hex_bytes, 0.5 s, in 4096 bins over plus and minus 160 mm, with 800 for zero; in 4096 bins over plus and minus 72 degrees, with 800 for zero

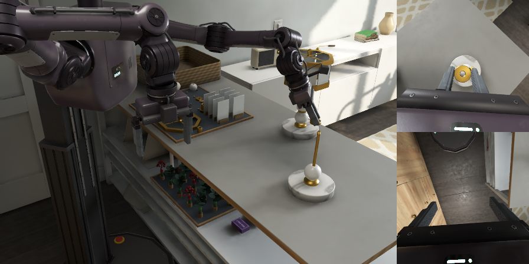R -83 473 808, 0 100 0, 88 0 47, 110. L 380 589 1166, 47 87 -14, -28 0 -96, 35. Base. Camera 1594, 0 48 88, 100 1 0

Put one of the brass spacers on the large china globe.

7FE7FD8018008008000008819218A5800800800FCA800800800
